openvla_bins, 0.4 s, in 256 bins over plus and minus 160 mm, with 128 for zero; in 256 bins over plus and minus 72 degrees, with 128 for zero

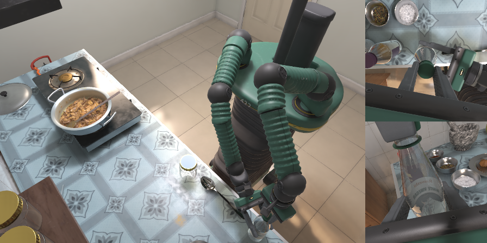R 314 428 1005, 37 91 -20, -91 32 -25, 61. L 307 338 919, 1 63 77, -43 -70 57, 31. Base. Camera 1905, -1 -64 -77

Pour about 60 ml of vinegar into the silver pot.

128 128 128 128 128 128 131 128 126 126 127 105 101 50 128 128 128
